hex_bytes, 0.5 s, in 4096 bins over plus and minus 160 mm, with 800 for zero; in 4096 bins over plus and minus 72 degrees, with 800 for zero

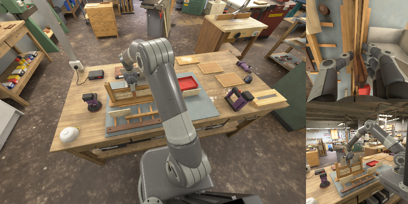R -163 678 653, -2 100 9, -20 -9 97, 14, tips 0 -20 176, 30 17 179, 0 17 178, -30 17 178. Base. Head -11 53. Camera 847, 0 80 60, 100 0 0

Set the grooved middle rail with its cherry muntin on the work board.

8008444F4800800800FF7800800800800800800800800800800800800800800800800800
